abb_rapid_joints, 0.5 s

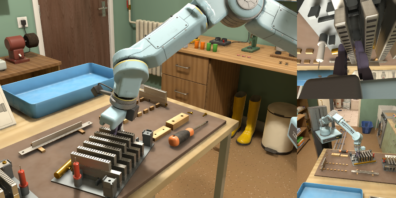R joints 5 58 29 70 -58 58 -142, 737 87 73, 23 -9 -97, 33 95 -1, 14. Torso joints 581. Base. Camera 616 791 476, 4 -92 -40, -100 -5 1
MoveAbsJ [5.0,58.0,28.7,70.2,-57.8,58.2,-141.6], vmax, fine, tool0;
g_MoveTo 14.0;
Set_torso [581.5];
Set_base [0.0,0.0,0.0];

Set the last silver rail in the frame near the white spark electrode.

MoveAbsJ [6.8,54.6,29.2,69.5,-54.2,62.9,-139.5], vmax, fine, tool0;
